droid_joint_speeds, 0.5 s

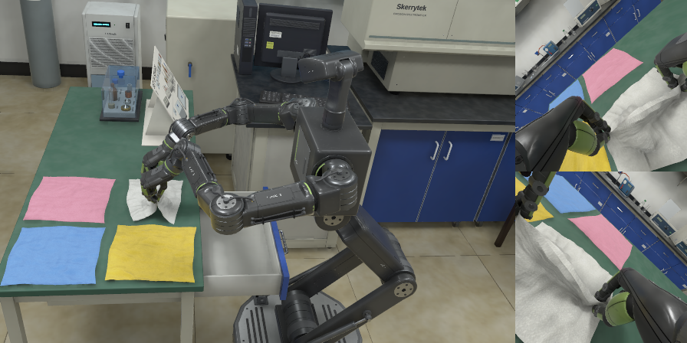R joints 58 48 -62 98 48 -66 39, 563 -229 816, -1 0 -100, 99 14 0, 3, tips 15 36 125, 24 49 125, 6 59 126, -10 40 66, -21 39 59. L joints 81 12 -82 86 46 -81 70, 558 -39 878, 0 -1 -100, -100 9 0, 0, tips 16 -37 124, 24 -47 125, 6 -44 124, -10 -43 56, -22 -42 51. Torso joints 341. Base. Camera 494 1369 1918, -16 -82 -55, -99 13 9

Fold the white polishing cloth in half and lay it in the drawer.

[0.00, 0.00, 0.00, 0.00, 0.00, 0.00, 0.00, 1.00, 0.006, 0.059, -0.028, -0.009, -0.026, -0.011, -0.002, -0.022, -0.014, 0.000, 0.000, -0.005, 0.002, 0.001, -0.006, 0.00, 0.00, 0.00, 0.00, 0.00, 0.00, 0.00, 1.00, 0.000, 0.000, 0.000, 0.000, 0.000, 0.000, 0.000, 0.000, 0.000, 0.000, 0.000, 0.000, 0.000, 0.000, 0.000, 0.000, 0.000, 0.000, 0.000]
